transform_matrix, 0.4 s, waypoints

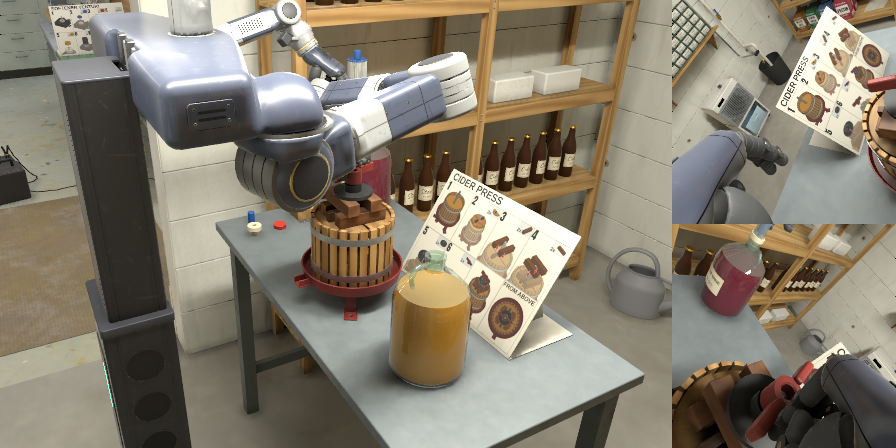R 398 202 1082, 5 3 -100, 87 50 6, 0, tips 21 44 80, 17 46 124, 6 44 74, -10 40 67, -23 38 59. L 483 451 1173, 0 0 -100, -77 64 0, 90, tips 15 6 125, 24 -99 126, 7 -99 126, -10 -40 66, -21 -39 60. Base. Camera -205 -901 1604, 41 79 -46, 89 -46 0
right matrix: -0.499 0.865 0.047 0.398 0.866 0.498 0.032 0.202 0.004 0.057 -0.998 1.082; gripper: 0.000; thumb: 0.021 0.044 0.080; index: 0.017 0.046 0.124; middle: 0.006 0.044 0.074; ring: -0.010 0.040 0.067; little: -0.023 0.038 0.059
left matrix: -0.637 -0.770 -0.002 0.483 -0.770 0.637 0.002 0.451 0.000 0.002 -1.000 1.173; gripper: 0.090; thumb: 0.015 0.006 0.125; index: 0.024 -0.099 0.126; middle: 0.007 -0.099 0.126; ring: -0.010 -0.040 0.066; little: -0.021 -0.039 0.060
base: 0.000 0.000 0.000

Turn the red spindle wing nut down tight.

right matrix: -0.501 0.865 0.042 0.431 0.866 0.500 0.029 0.265 0.004 0.051 -0.999 1.079; index: 0.018 0.043 0.123; ring: -0.009 0.039 0.067
left matrix: -0.638 -0.770 -0.002 0.484 -0.770 0.638 0.001 0.452 0.001 0.002 -1.000 1.172; little: -0.021 -0.039 0.059
